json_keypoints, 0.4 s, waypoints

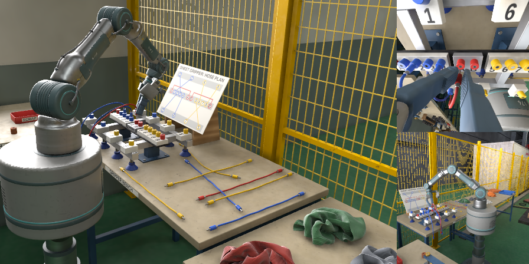R 456 378 1024, -40 1 -92, -14 -99 5, 11. Base. Camera -146 -1365 1599, 44 83 -34, 89 -46 4
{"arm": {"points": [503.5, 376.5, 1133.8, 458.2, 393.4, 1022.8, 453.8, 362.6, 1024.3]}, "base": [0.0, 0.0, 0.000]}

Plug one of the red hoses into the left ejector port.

{"arm": {"points": [505.2, 376.6, 1122.4, 459.1, 388.0, 1011.7, 456.3, 368.1, 1012.7]}, "base": [0.1, 0.0, 0.000]}
